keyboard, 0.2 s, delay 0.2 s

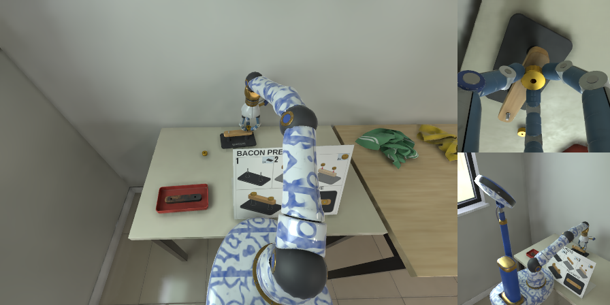R 102 641 671, -1 100 1, 6 1 -100, 23, tips 0 -20 146, 17 9 146, -16 9 146. Base. Head -1 52. Camera 1595, 0 79 62, 100 0 0

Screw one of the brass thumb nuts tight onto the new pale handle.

> f4 w1 x15 thumb 0 1 -1 index -1 0 -1 middle 1 -1 -1
